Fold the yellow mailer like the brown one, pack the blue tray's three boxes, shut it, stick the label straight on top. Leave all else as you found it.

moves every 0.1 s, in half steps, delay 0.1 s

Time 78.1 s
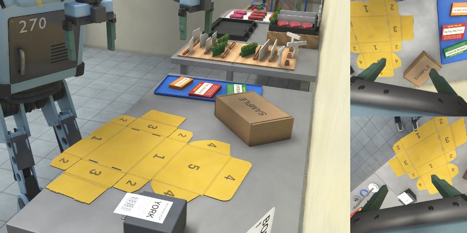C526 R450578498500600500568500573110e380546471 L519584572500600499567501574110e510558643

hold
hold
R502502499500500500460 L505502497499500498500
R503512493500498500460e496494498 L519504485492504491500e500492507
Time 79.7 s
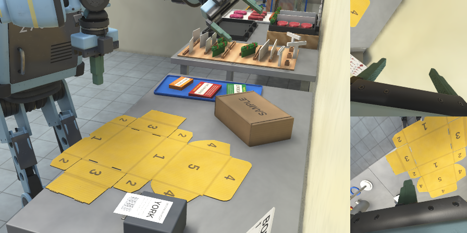C526 R454595489500600500561500579000e379548470 L553565537567539437569436534110e510561646

R508526486499496498500 L460438437500544422500e500502500
R506526487500496500500 L442444442502544421500
R508528486500496500500 L427454444504544420500
R506528484500496500500 L410468448506544420500
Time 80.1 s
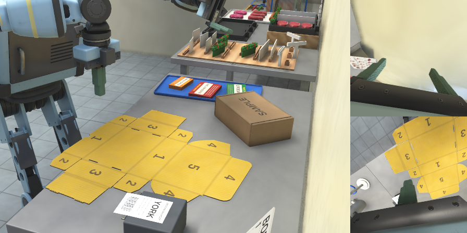C526 R455601485500600500559500581000e379551470 L543551524555502416527405515110e510562646

R506528484500494500500 L398480451508544419500
R506526484 L385494457507544417500
R508526486500496500500 L379512465507546417500
R508528486500496500500 L374528473509546416500
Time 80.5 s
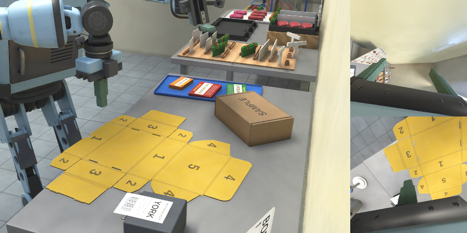C526 R457608481500600500556500583000e380555471 L517549512515484402463408509110e510567642

R508528486500496500500 L371544480509546416500
R506528484500496500500 L372560489508548419500
R506528484500496500500 L376574498508548419500
R506528484500496500500 L382590508508550419500
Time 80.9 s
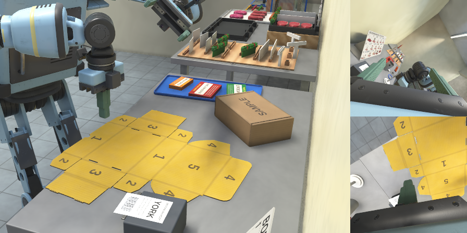C526 R458614478500600501553500585000e381558471 L489562509473496404420445525110e509570638

R508526486499496498500 L392600516508552419500
R508526486499496498500 L405610525508552419500
R506528487500494500500 L419616532508552419500
R508528486 L435622539510554423500
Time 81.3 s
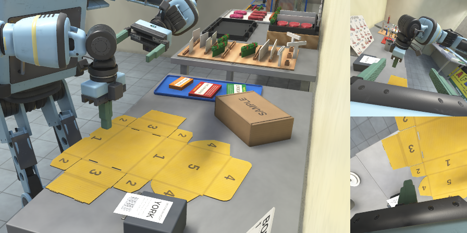C526 R460620475500600500550500587000e383560472 L468585513446528421417496555110e509570633

R506528484500496500500 L451622543511556424500
R506528484498496501500 L469620548511556424500
R506528484500496500500 L484616550512556426500
R508526486500496500500 L502610548513556428500
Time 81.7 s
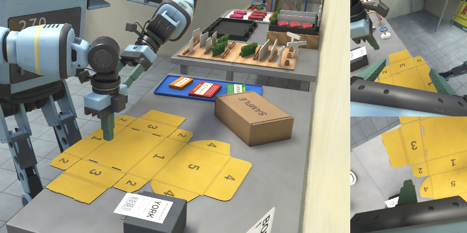C526 R462626472500600500547500588000e385563474 L460612523446567449455529584110e509566625

R508526486499496498500 L517602546514554429500
R506528484499496498500 L531588542516554428500e493466448
R506528484500496500500 L541574538519554429500e489460441
R506528484500496500500 L551558532520550431500e485462439
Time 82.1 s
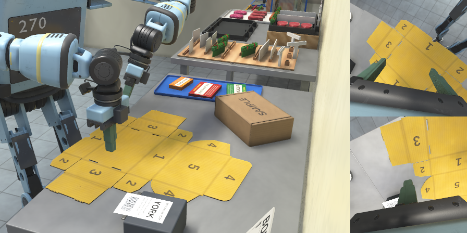C526 R463632468500600500545500590000e387566476 L465632532475594476510527596110e507560614

R508528486500496500500 L555542527519546433500
R508528486500496500500 L549524518519538443500
R506524487500496500500 L537510510515528457500
R504516491 L521504503508516476500
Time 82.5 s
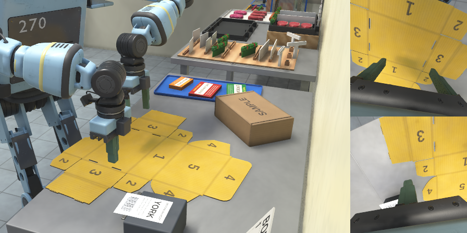C526 R464638465500600501542500591000e390569478 L475639536512599491544503590110e503554603

hold
hold
L498500501
hold
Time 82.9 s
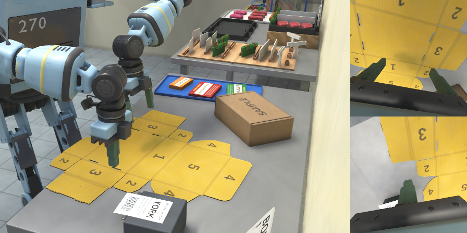C526 R465639465500600500542500591000e390569479 L476639537515598492546500589110e503553602

hold
L498500501
hold
L498502501
hold
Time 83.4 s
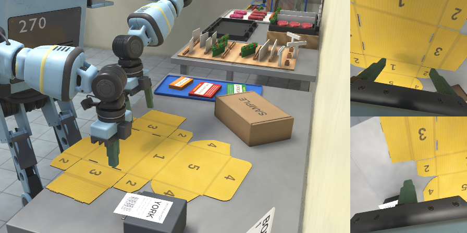C526 R465639465500600500542500591000e390569479 L475639537515598492546500589110e503554602

hold
hold
R500538500 L497534495502500499500
R500574500 L496568490
R498590501 L495584492502500499500
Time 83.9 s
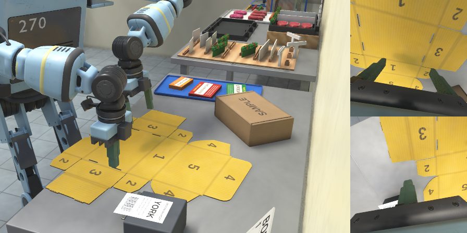C526 R465644465500600500542500591000e392574481 L475644536515599493546499589110e501559599

R502576499 L497574492502500499500
R498562501 L498560497
R498546501 L498544497
R500536500 L500538500
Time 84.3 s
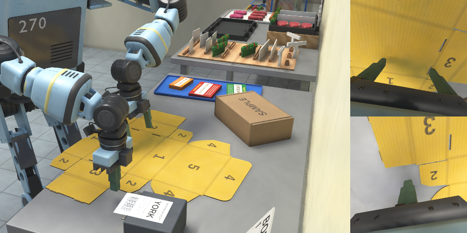C526 R465660465500600501542500591000e395581487 L475659535516599494546498589110e498567596

R500534500 L498536501
R500522500 L498522501
hold
R502508499500498500500
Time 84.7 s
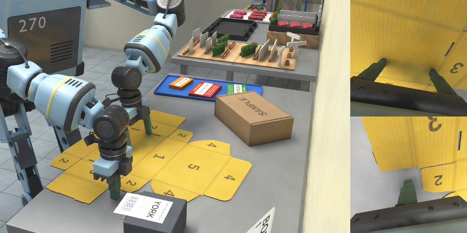C526 R465665465500600500542500591000e397583490 L475663534515598491546501589109e498569597

hold
L499518503
R502504499 L499520503
R502502499 L499524503
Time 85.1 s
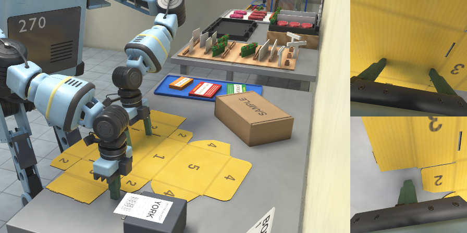C526 R465665465500600500541500591000e397583490 L474663534515598491545502589109e498569597

R506500506
R510500515
R514500522500500500500
R515500519
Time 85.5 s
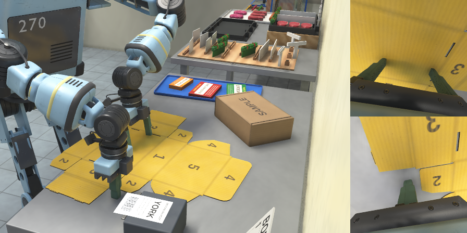C526 R465665467500600500541500591000e397583490 L474663534515598491545502589109e498569597

R515502519
R512502516
R509502511
R508500505501500497500
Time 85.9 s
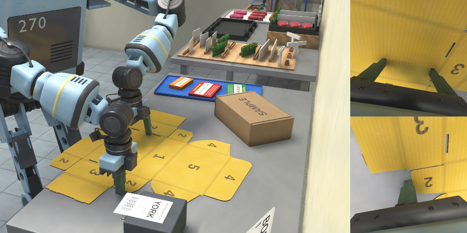C526 R467664470500600499541501591000e398583491 L474663534515598491545502589109e498569597

R508498505497500488500
R508496505492500477500
R508492505489498471500
R509490506488498470500
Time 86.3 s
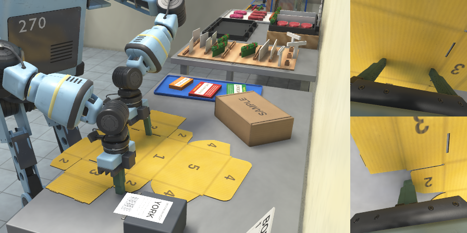C526 R467664470510599494542501591000e389582482 L474663534515598491546502589109e498569597

R510490508488504470500
R510490508492510472500
R509488511494512480500
R509484511496510486500
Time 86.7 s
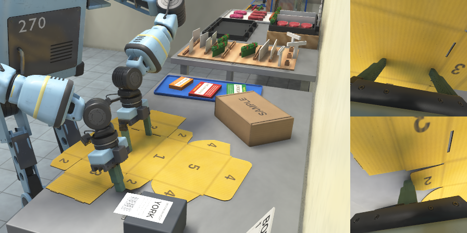C526 R468662470529594483547501588000e380582477 L474663534515598491546502589109e498569597

R510478512500506493500
R512474516502502496500
R516470521503494498500
R519470526503488498500
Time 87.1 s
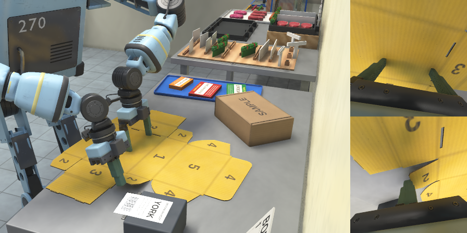C526 R469657472532593480551501586000e379579475 L474663534515598491546502589109e498569597

R520476532503492501500
R524482537504496502500
R533492555507498503500
R540508571506498506500
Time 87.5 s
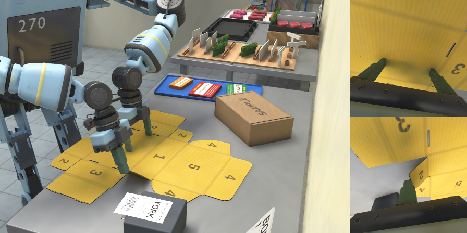C526 R472650477531593482547501588000e383577477 L474663534515598490546502589110e498569597

R491500470497502499500 L504502500500500500500
R471496435495502496500
hold
hold
